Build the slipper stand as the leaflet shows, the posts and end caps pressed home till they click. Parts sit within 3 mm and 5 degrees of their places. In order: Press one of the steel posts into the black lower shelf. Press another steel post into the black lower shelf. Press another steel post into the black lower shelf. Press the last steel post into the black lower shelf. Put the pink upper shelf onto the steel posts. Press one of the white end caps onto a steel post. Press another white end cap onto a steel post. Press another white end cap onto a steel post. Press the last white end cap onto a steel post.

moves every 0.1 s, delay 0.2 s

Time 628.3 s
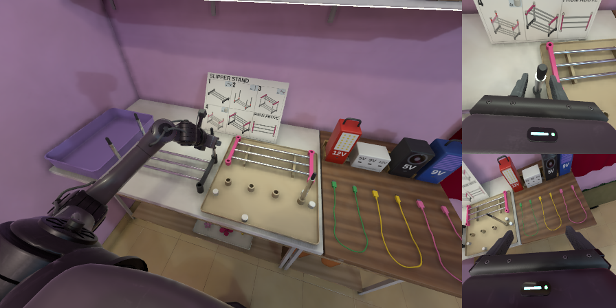C545 R617582270520573565589515456110e602540151 L482637399534571562588500452045e411602296 E526545

L520484467499508500500e498500499
L535493469499510500500e508504504
L545499472500511500500e515508507
L548503473500512500500e519510508
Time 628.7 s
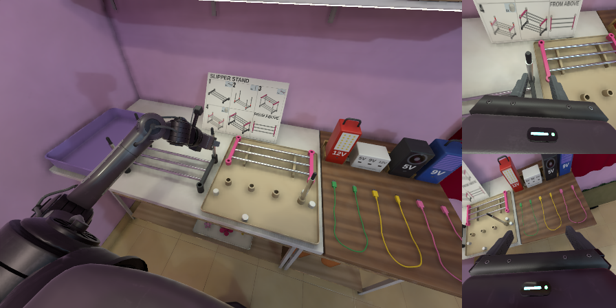C545 R618582271520573565589515456110e602540151 L482625387536571561586500449045e406600294 E526545

L547503472499512500500e522510509
L546502472500512500500e523509509
L547502472500512500500e525509509
L546502472500511500500e527509508
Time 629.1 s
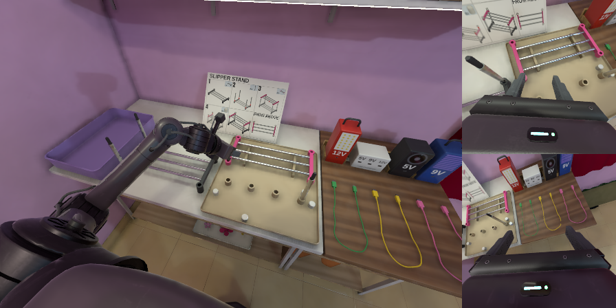C545 R617582271520573565589515456110e602540151 L504626373547571552574500433057e413604296 E526545

L546502473500511500500e528508508
L546503473499512500500e529507508
L545503473499512500500e530506507
L546502472500512500500e531506506
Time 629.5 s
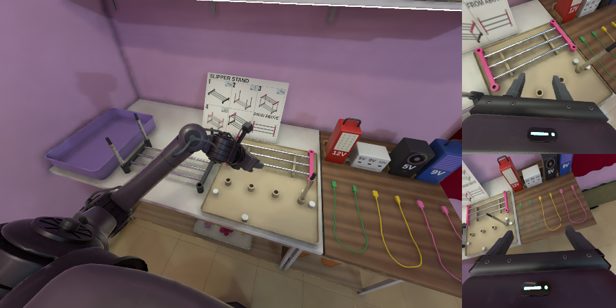C545 R617582271520573565589515456110e602540151 L525627361555572543561500421057e425608300 E526545

L545502472500511500500e532505506
L543502473500511500500e531503505
L540501475500510500500e529501504
L531501481500508499500e523500503
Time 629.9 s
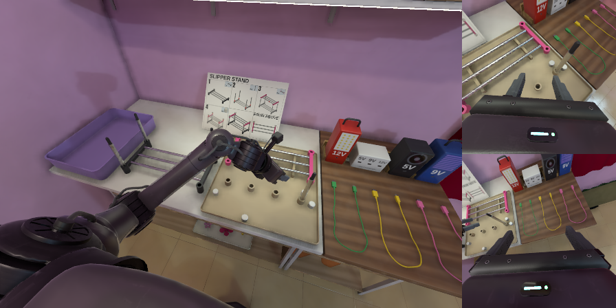C545 R617582270520573565589515456110e601539151 L546629349561572532546500411057e438611303 E526545

L520501487500506499500e516500501
L508500493
hold
hold
